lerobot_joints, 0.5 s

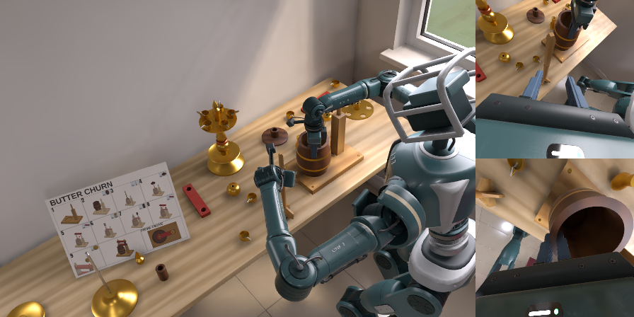R joints 86 22 -85 90 -92 93 32, 469 -51 934, -2 2 -100, 59 -80 -3, 10. L joints 134 79 -123 123 -58 54 -28, 406 209 1073, 29 -64 -71, -91 -42 1, 46. Torso joints 372. Base. Camera -247 968 2141, 54 -48 -70, -74 -66 -11
{"right_j1.pos": 85.6, "right_j2.pos": 22.0, "right_j3.pos": -85.1, "right_j4.pos": 90.5, "right_j5.pos": -92.3, "right_j6.pos": 92.6, "right_j7.pos": 31.9, "right_grip.pos": 9, "left_j1.pos": 134.3, "left_j2.pos": 79.0, "left_j3.pos": -123.1, "left_j4.pos": 123.4, "left_j5.pos": -57.7, "left_j6.pos": 53.6, "left_j7.pos": -28.3, "left_grip.pos": 42, "t1.pos": 371.6, "forward.pos": 0.0, "left.pos": 0.0, "turn_left.pos": 0.0}

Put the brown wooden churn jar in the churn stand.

{"right_j1.pos": 85.6, "right_j2.pos": 22.0, "right_j3.pos": -85.1, "right_j4.pos": 90.5, "right_j5.pos": -92.3, "right_j6.pos": 92.5, "right_j7.pos": 31.8, "right_grip.pos": 26, "left_j1.pos": 134.3, "left_j2.pos": 79.0, "left_j3.pos": -123.1, "left_j4.pos": 123.4, "left_j5.pos": -57.7, "left_j6.pos": 53.6, "left_j7.pos": -28.3, "left_grip.pos": 42, "t1.pos": 371.6, "forward.pos": 0.0, "left.pos": 0.1, "turn_left.pos": 0.0}
